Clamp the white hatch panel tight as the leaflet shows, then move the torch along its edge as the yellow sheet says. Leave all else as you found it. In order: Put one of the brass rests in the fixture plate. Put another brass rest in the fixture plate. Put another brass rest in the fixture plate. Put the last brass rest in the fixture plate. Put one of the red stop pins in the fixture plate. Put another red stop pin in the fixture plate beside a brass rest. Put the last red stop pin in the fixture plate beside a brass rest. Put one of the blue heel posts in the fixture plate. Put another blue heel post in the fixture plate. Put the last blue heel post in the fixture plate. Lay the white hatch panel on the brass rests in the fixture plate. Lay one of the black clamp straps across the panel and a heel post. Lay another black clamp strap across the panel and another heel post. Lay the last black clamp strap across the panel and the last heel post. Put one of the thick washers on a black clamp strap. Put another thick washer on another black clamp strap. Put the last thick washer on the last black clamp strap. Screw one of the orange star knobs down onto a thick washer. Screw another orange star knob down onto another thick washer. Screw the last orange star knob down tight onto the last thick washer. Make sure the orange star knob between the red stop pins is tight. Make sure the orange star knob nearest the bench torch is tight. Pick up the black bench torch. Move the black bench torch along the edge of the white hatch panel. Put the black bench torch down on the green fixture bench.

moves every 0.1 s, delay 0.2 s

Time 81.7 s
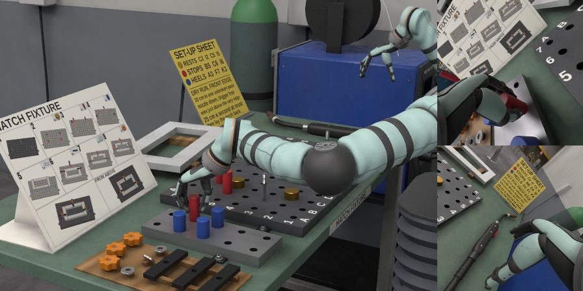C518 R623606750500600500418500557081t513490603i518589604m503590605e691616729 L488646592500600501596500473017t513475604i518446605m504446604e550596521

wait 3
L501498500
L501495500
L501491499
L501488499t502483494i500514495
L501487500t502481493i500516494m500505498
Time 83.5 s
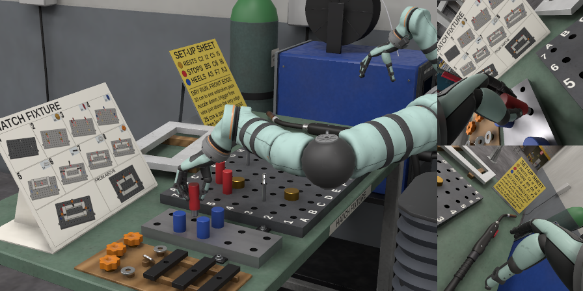C518 R623606750500600500418500557081t513490603i518589604m503590605e691616729 L488638592501600501596500473017t513475604i517445606m503447605e549593521

L509466518m501502499
L514468529500501500500t502485496m501503499
L518474538500503500500t502484495
L519482541500509500500
L519489542500514500500
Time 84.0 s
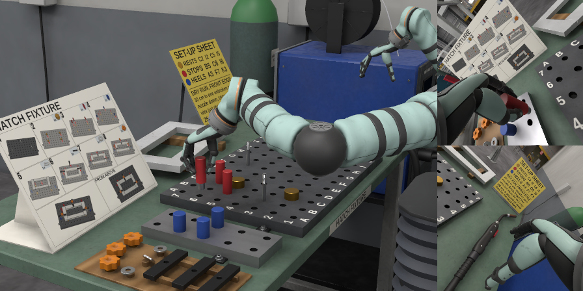C518 R623606750500600500418500557081t513490603i518589604m503590605e691616729 L492625600500600501596500473017t513476604i518446606m503447605e546588525

L520493544500514500500t502486496
L522496546500513500500
L522497547501511500500
L522497548501510500500
L522498548500510500500
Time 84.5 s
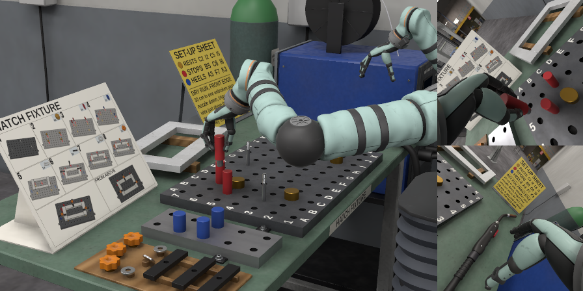C518 R623606750500600500418500557081t513490603i518589604m503590605e691616729 L503620627501600500587499451017t513476604i519446606m503447605e540590541

L522498548500510500500
L523498548501510500500
L523498547501510500500
L522497547501510501500
L522497547501509501500
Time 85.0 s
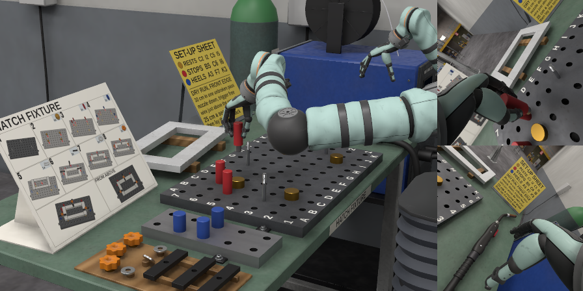C518 R623606750500600500418500557081t513490603i518589604m503590605e691616729 L515621654501600499576499435017t513476604i519446606m503447605e537592564

L522498547501509500500
L521498547501510500500
L522499547501511500500
L522499546502512500500
L520501543502514500500t503486496i499511496m500502499
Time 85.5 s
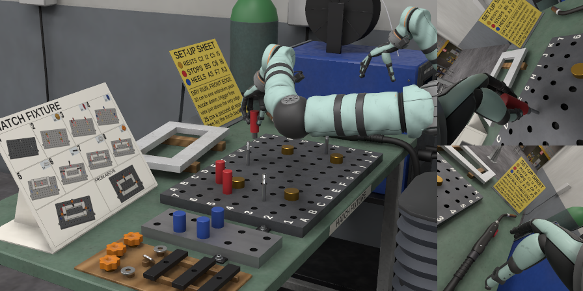C518 R623606750500600500418500557081t513490603i518589604m503590605e691616729 L527620682501600499563499422017t513476604i519446606m503447605e542592588

L518505540501515501500
L518512539501510501500
L517519537t502485495i499512496
L513528529t502484495i499513496
L509532518t502483495m500503499
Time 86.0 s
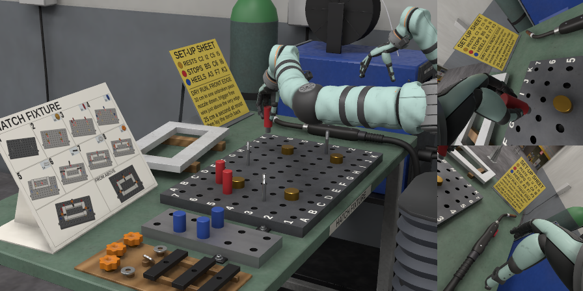C518 R623606750500600500418500557081t513490603i518589604m503590605e691616729 L537624704500600499545499411017t514476604i519446606m503447605e554591610

L504526508t502483494i498514495
L500517500
L499507497
L500500497501500500500t502484495
hold
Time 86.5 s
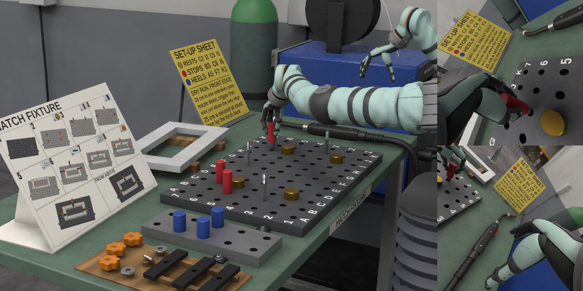C518 R623606750500600500418500557081t513490603i518589604m503590605e691616729 L541639714500600499544499410017t514475604i518445606m503447605e566594620

hold
hold
hold
L501497496
hold
hold
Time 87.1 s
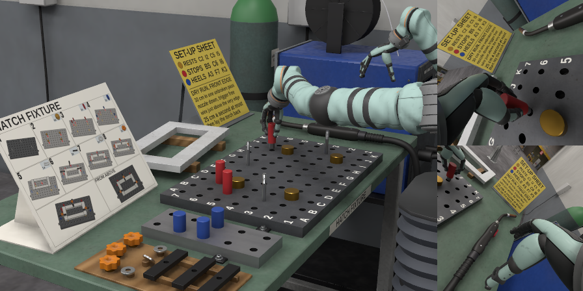C518 R623606750500600500418500557081t513490603i518589604m503590605e691616729 L541639714500600500544500410017t514475604i518446606m503447605e565595619

L501498497
hold
Lt501484495m501502499
L501500498
L501503498
L501506497
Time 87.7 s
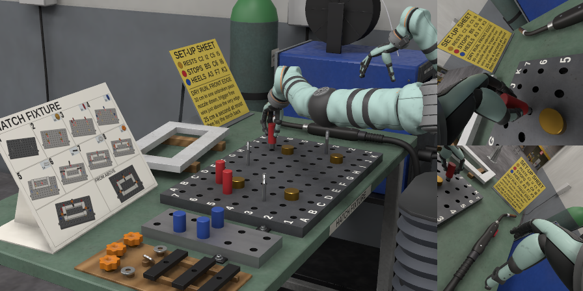C518 R623606750500600500418500557081t513490603i518589604m503590605e691616729 L541640713500600500544500410017t514475604i518446606m503447605e565595619

L501507497
L501507498
L501507498
L501503498t502483494m500503499
L501499498
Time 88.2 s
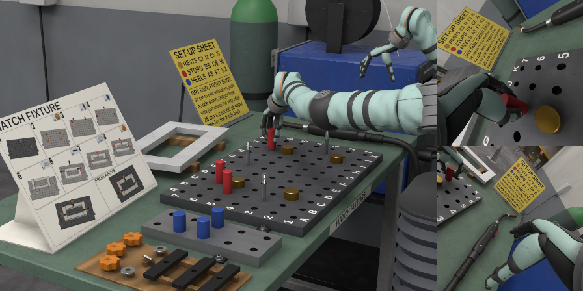C518 R623606750500600500418500557081t513490603i518589604m503590605e691616729 L541644713500600500544500410017t513475604i518446606m504446605e566597619

hold
hold
Lt501491498i500508498m500502500
Lt500500501i500501500m501500500
Lt500501500i500499500m500499500
Lt500501500i500498500m500498500
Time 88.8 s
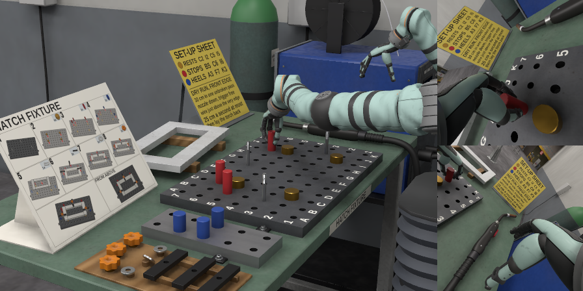C518 R623606750500600500418500557081t513490603i518589604m503590605e691616729 L541645713500600500544500410017t513476604i518446606m503447605e566598619

L501499497t500502500i500498500m500497500
Lt500502500i500497500m500497500
Lt500508500i499491500m500491500
Lt500509499i500491499m500491500
Lt500507500
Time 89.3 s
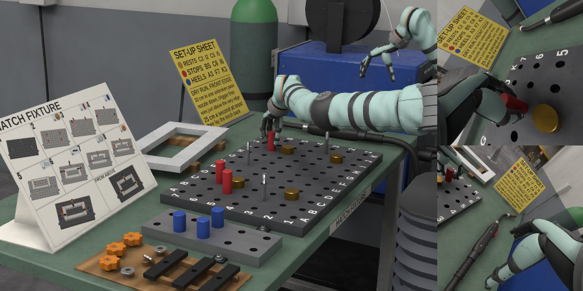C518 R623606750500600500418500557081t513490603i518589604m503590605e691616729 L541646713500600500544500410023t513478605i518443606m503444605e566598619

Li500498500
hold
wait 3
L501494498
L501488498
L501480498
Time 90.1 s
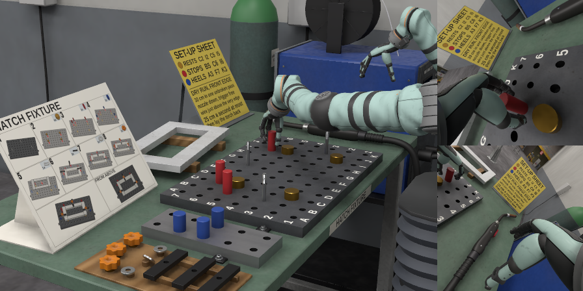C518 R623606750500600500418500557081t513490603i518589604m503590605e691616729 L541646713500600500544500410040t513487605i518435606m503435605e566598619

L501471498
L498469492
L494475479e478494481
L491483467500499500500
L488490458500496499500
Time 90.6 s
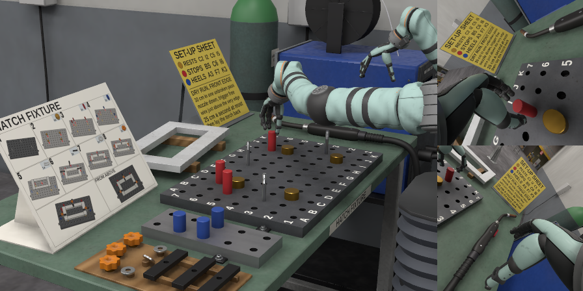C518 R623606750500600500418500557081t513490603i518589604m503590605e691616729 L541636713500600500544500410040t513487605i518435606m503435605e563594617

L487493454500492499500
L487496454499487500500
L486498453499485499500
L485498449499486499500
L484499446499487500500
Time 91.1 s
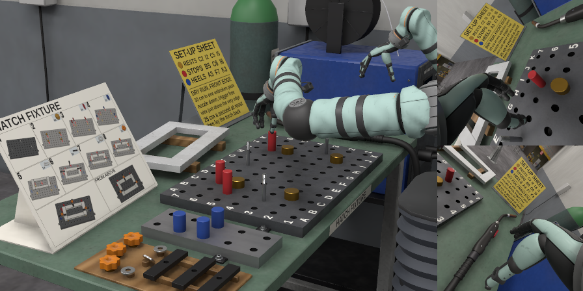C518 R623606750500600500418500557081t513490603i518589604m503590605e691616729 L534629691500600501555501416040t513487605i518435606m503435605e547597597

L484500445499488500500
L484499445499489499500
L484499445499489499500
L484500446499489499500
L484500446499489499500
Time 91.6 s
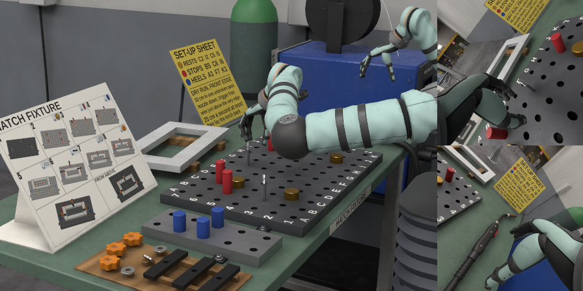C518 R623606750500600500418500557081t513490603i518589604m503590605e691616729 L526629665499600501572501430040t513487605i518435606m503435605e540599572

L483499446499489499500
L483499445499489500500
L484499445499489500500
L484499445499489499500
L484500446500488499500
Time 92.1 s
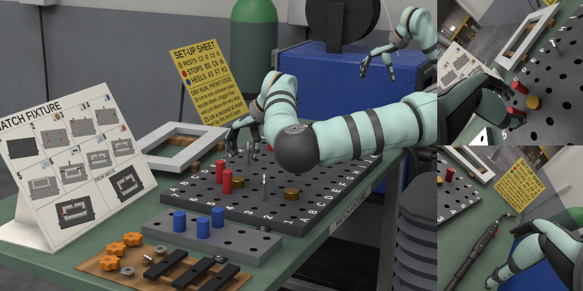C518 R623606750500600500418500557081t513490603i518589604m503590605e691616728 L517629636500600501585501447040t513487605i518435606m503435605e540596546

L484500447500486500500
L485501450499485500500
L487502455499484500500
L488507458500488500500
L487512456499494500500
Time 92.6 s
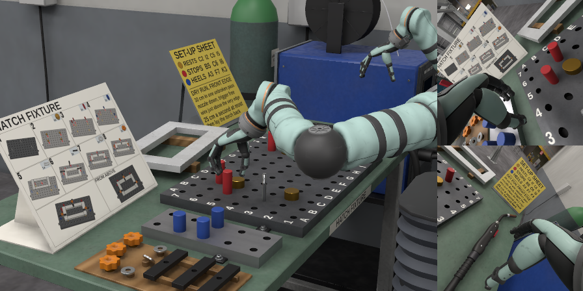C518 R623606750500600500418500557081t513490603i518589604m503590605e691616728 L508629607500600501595500468040t513487605i518435606m503435605e547589524

L489519462
L493528475500500500500
L497529488
L500522496
L501512499
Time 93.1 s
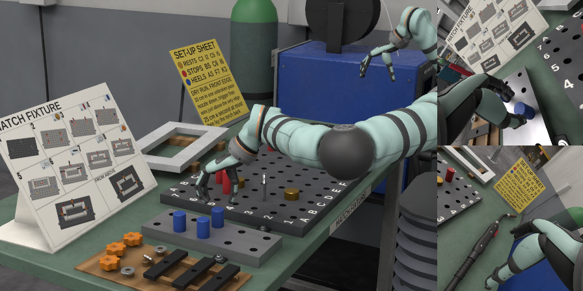C518 R623606750500600500418500557081t513490603i518589604m503590605e691616729 L501639584500600501598500482040t513487605i518435606m503435605e555586512

L501504500
L501500500
hold
hold
hold
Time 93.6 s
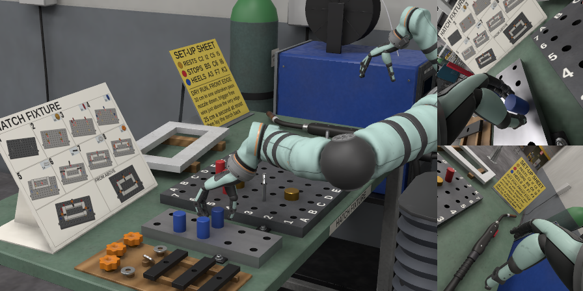C518 R623606750500600500418500557081t513490603i518589604m503590605e691616729 L501646584500600501598500482040t513487605i518435606m503435605e555590512

hold
L501499501
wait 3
L501498500t500494500i500506500m500506500
Lm500511500
Lt500493500i500507500
Lt500494500i500507500m500505500
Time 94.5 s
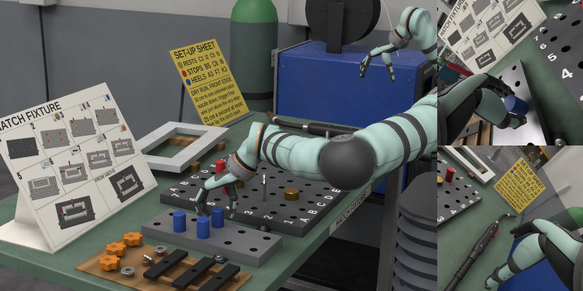C518 R623606750500600500418500557081t513490603i518589604m503590605e691616729 L501646584500600500598500482040t513487605i518435606m503435605e555590512

Lt500495500m500501500
Lt500497499i500504499m500502499
Lt501489497i500508497m500505498
Lt502482494i500512495m500507497
Lt502481494i499512496
Lt502481494i499513496
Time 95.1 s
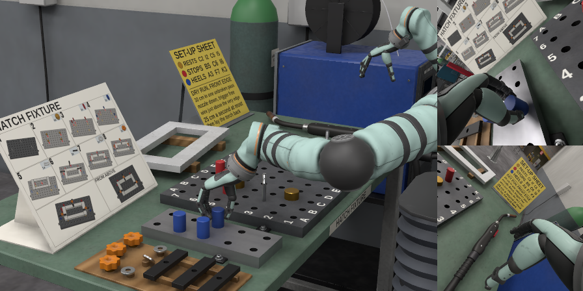C518 R623606750500600500418500557081t513490603i518589604m503590605e691616729 L501646584500600500598500482022t513479605i518444605m503445605e555590512

hold
Lt502481494m501506498
Li499514496
Lt502480493
hold
hold
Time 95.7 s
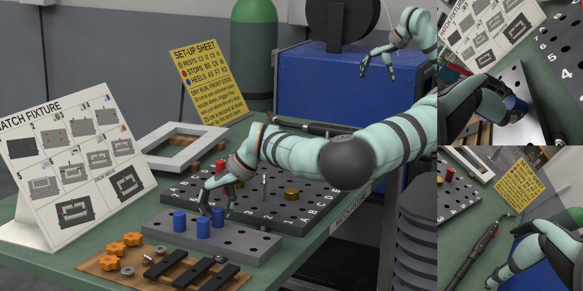C518 R623606750500600500418500557081t513490603i518589604m503590605e691616729 L501646584500600500598500482021t513478604i517444605m504445605e555590512

L501496500
L501493500
L501490500t501482494
L501487499
L501485499t501483495i500513496m500506498
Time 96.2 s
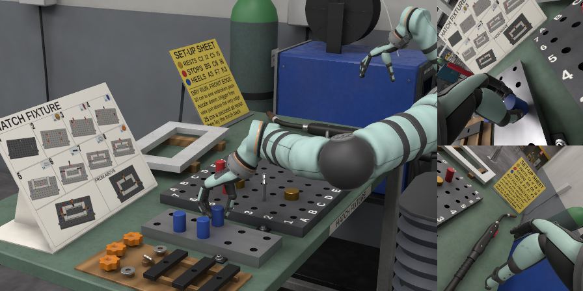C518 R623606750500600500418500557081t513490603i518589604m503590605e691616729 L501645584500600500598500482021t513477604i517443605m504445605e555590512

L501485500
L501488500t501484495i500512496
Lm500505498
hold
hold
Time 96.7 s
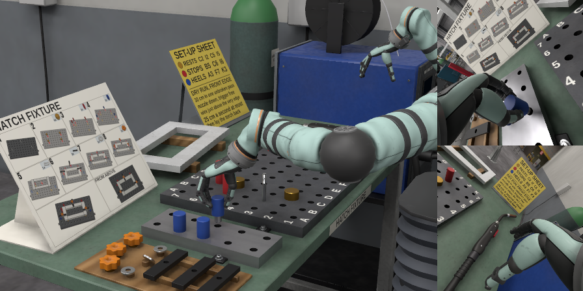C518 R623606750500600500418500557081t513490603i518589604m503590605e691616729 L501639584500600500598500482021t513478604i518444605m503446605e555586512

L504497503500501500500t502482494i499513496
L509495508500503500500
L515494515500507500500t502481494m501506498
L520493521500510500500
L524493526500512500500
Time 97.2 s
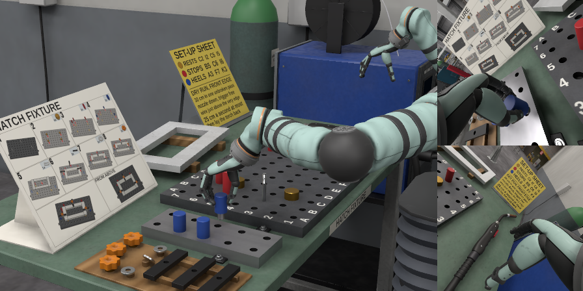C518 R623606750500600500418500557081t513490603i518589604m503590605e691616729 L504638587500600500598500478021t513478604i518444605m503446605e555586512

L526493528500514500500
L525494526500514500500
L523496524501512500500
L521501521500507500500
L519504518
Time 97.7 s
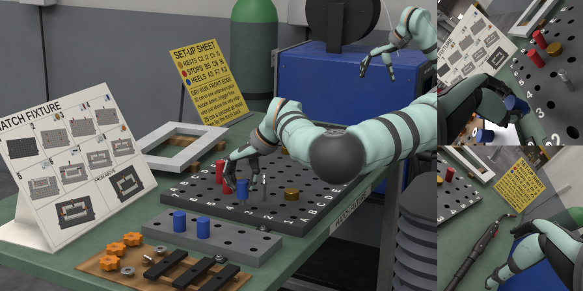C518 R623606750500600500418500557081t513490603i518589604m503590605e691616729 L516636601500600500590500456021t513478604i518444605m504445605e552589516

L511506511
L505508504501500499500
L502504500
hold
hold
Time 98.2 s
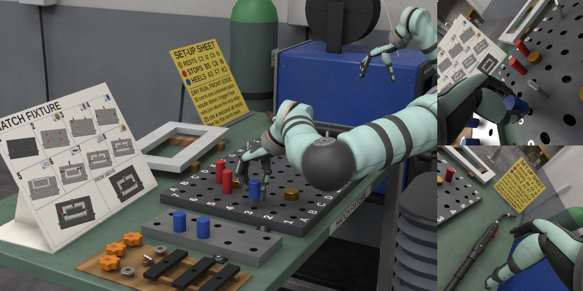C518 R623606750500600500418500557081t513490603i518589604m503590605e691616729 L522640608501600500588500452021t513478604i518444605m504445605e549595522

hold
L500499499
L499500499
L499502499
L500504499
L501506499
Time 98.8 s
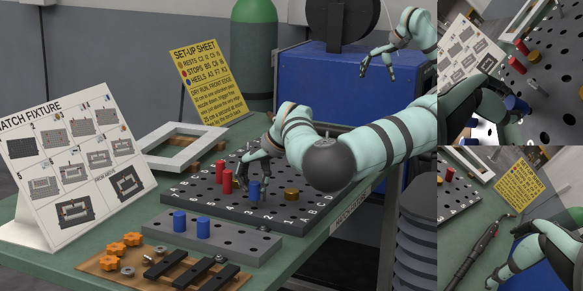C518 R623606750500600500418500557081t513490603i518589604m503590605e691616729 L522640608501600500588500452021t513478604i518444605m504445605e549595521

L501508499
L501509499
L501508499
L501504499500500501500
hold
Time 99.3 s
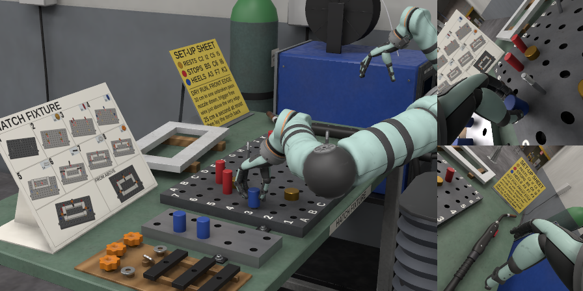C518 R623606750500600500418500557081t513490603i518589604m503590605e691616729 L522645608501600500588500452021t513478604i518444605m504445605e550598521

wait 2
Lt501491498i500507498m500503499
Lt500499500i500500501m500501500
Lt500501500i500499500m500499500
Lt500501500i500498500m500498500
Lt500502500i500498500m500497500
Lt500502500i500497500m500497500
Lt500508500i500492500m500491500
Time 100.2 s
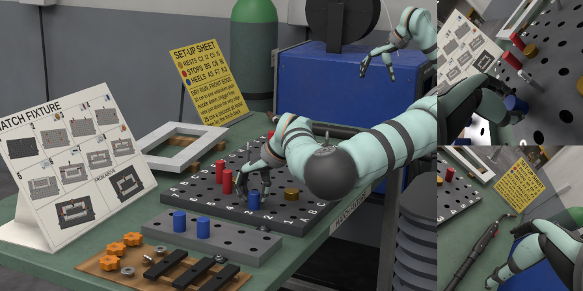C518 R623606750500600500418500557081t513490603i518589604m503590605e691616729 L522646608500600500588500452024t513480604i518442606m504444605e550599521

Lt500507500i500494500
Lt500505500
hold
hold
hold
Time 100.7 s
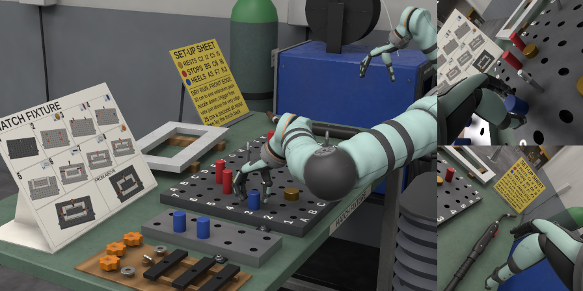C518 R623606750500600500418500557081t513490603i518589604m503590605e691616729 L522646608500600500588500452040t513487604i518435606m503435605e550599521

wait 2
L500496499
L501491499e497491502
L500483499e497489501
L499476498e497485501
L491476493e499482497
L480481485e504485490
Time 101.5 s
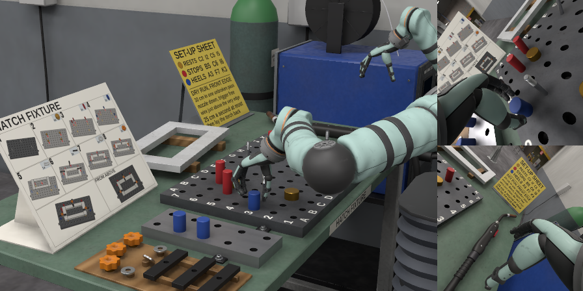C518 R623606750500600500418500557081t513490603i518589604m503590605e691616729 L522641608500600500588500452040t513487604i518435606m503435605e550596521

L470486478500496500500
L464491473500490500500
L461495471500487500500
L460497471500488500500
L461500472500489500500
